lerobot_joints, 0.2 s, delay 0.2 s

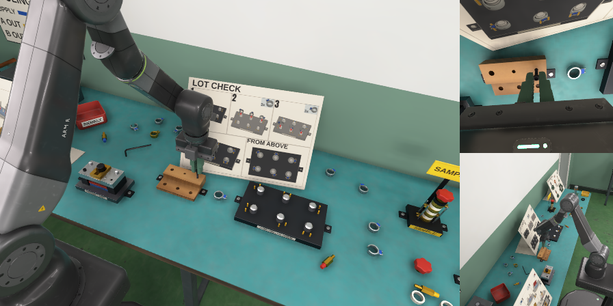R joints 8 45 94 0 41 -9, 516 -133 72, 0 0 -100, 1 -100 0, 8. Torso joints 482. Base. Camera -40 -415 716, 70 23 -68, 36 -93 5
{"j1.pos": 8.3, "j2.pos": 45.4, "j3.pos": 93.5, "j4.pos": 0.0, "j5.pos": 41.2, "j6.pos": -9.1, "grip.pos": 8, "t1.pos": 482.3, "forward.pos": 0.0, "left.pos": 0.0, "turn_left.pos": 0.0}

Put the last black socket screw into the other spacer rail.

{"j1.pos": 7.9, "j2.pos": 40.2, "j3.pos": 93.3, "j4.pos": 0.1, "j5.pos": 46.7, "j6.pos": -9.7, "grip.pos": 0, "t1.pos": 482.3, "forward.pos": 0.0, "left.pos": -0.1, "turn_left.pos": 0.0}
